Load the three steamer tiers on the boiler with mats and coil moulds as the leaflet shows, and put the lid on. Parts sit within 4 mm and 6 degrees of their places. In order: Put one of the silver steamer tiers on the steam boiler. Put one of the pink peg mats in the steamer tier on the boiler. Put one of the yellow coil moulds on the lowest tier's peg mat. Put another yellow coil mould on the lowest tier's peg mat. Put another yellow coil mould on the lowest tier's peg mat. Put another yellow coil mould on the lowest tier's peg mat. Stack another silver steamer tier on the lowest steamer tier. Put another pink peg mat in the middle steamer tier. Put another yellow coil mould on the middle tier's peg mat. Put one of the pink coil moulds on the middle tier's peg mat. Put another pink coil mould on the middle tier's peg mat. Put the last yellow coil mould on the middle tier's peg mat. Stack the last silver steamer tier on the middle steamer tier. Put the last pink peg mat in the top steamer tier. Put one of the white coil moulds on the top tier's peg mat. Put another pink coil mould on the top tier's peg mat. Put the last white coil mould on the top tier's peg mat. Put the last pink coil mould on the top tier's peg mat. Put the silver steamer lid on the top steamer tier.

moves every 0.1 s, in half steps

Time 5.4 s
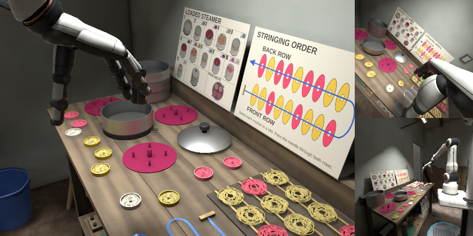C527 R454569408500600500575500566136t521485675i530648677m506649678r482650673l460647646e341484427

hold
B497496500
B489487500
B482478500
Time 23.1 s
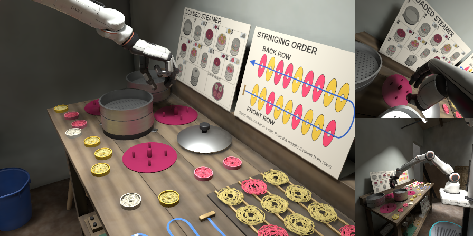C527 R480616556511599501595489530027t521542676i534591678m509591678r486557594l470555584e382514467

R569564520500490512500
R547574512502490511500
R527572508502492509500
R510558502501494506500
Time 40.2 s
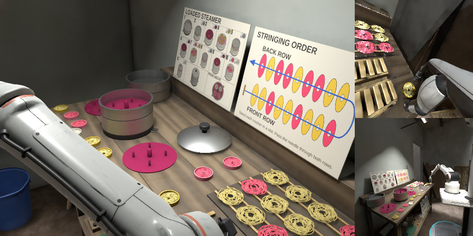C527 R527639310500600500590500456043t522522677i522611678m509562606r486557594l470555585e411544372

R507506495
R512516490
R510528492
R503528496500500498500
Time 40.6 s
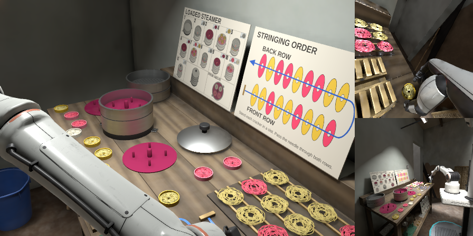C527 R530643309499600500590501456043t522522677i522611678m509562606r486557594l470555585e413551371

R500522500
R500514500
R498508500
hold
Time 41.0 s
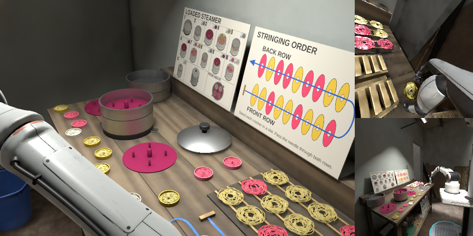C527 R530647308500600500590500456043t522522677i522611678m509562606r486557594l470555585e413554371

hold
Rt499504500i499497500
Rt499509500i499492500
Rt499513500i500488500
Rt500506500i500493500
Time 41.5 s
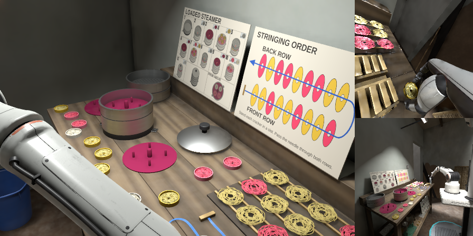C527 R530647308500600500590500456033t521529677i521605678m509562605r486557594l470555585e413553371

Rt501505499i501496499m500500499r500500498l500500499
Rt501509498i501491498m500500495r500500496l500500496
Rt501513498i501488498r500500496l501500496
Rt501513498m500500495r500500496l501501496
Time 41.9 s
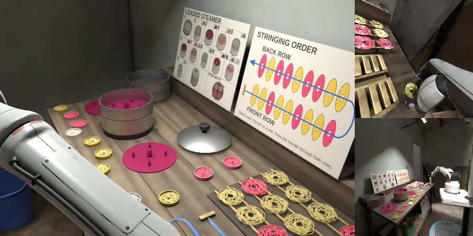C527 R530647308500600500590500456031t521530677i521603678m509562601r486557591l470555582e413554371

Rt501514498m500500496r500500496l501501496
Ri501488498m500500496r500500496
Rm500500496r500501496l500501497
R500498502m500500496r500501496l500501497
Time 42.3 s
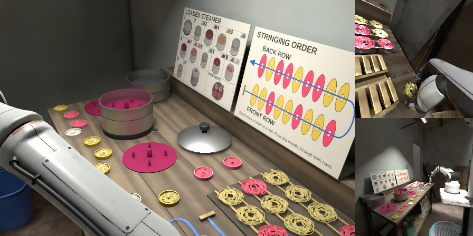C527 R530647308500600500590500456031t521530677i521602678m509562596r486557586l470557577e413554371

R500482502m500500496r499501496l500501497
R497462505m500500496r499501496l500501497
R491436523
R485424544500498500500m500501497r500502498l500501498
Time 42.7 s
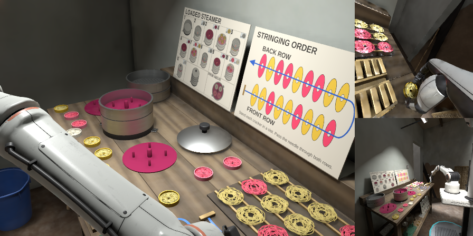C527 R529640310501600500590500456031t521530677i521602678m509562591r486558581l469558574e412547372

R478426565
R473436582500498502500
R470448594500496502500m500501500r499502499
R468456597
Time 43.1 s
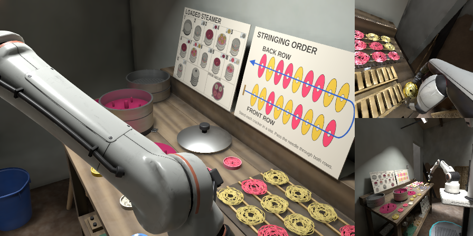C527 R524626326501600499590498457031t521530677i521602678m509563589r486560580l469559572e405525382

R467462599
R467466599502498502500
R467472601
R467474603501496504500
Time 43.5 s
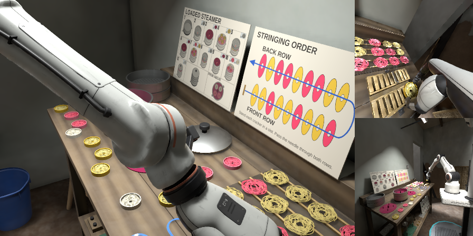C527 R517619348502600499591498458032t521530677i521602678m509564589r485561580l469559572e397510393

R467476603
R467478603
R466480605504498503500
R466480605
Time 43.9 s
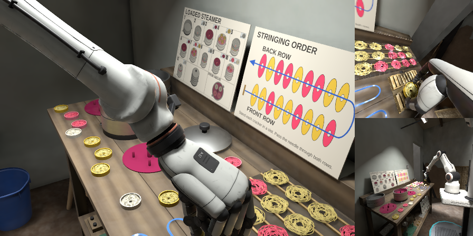C527 R510614370501600499592499460032t521530677i521602678m509564589r485561580l469559572e389501403

R467482603502498502500
R466484605
R467486603502496502500
R464486605
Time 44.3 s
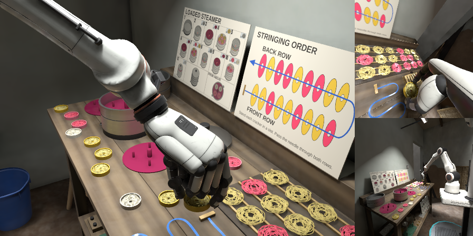C527 R502611392501600499592499462032t521530677i521602678m509564589r485561580l469559572e380494411

R464486605502498502500
R466488605
R467490603502498502500
R467492603502496502500
